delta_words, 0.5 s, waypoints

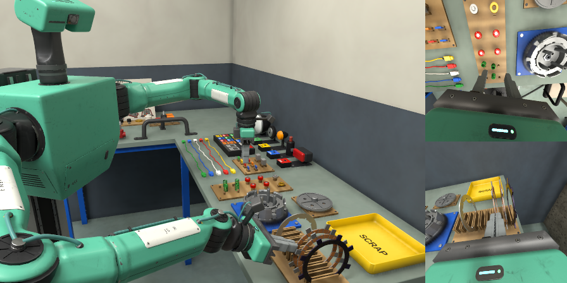R 181 478 632, 89 38 25, 27 0 -96, 1. L 118 440 1097, 0 100 0, 1 0 -100, 40. Base. Camera 585, 0 33 95, 100 0 0

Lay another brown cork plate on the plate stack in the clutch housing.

R left 1 up 56 close 1 B500500500
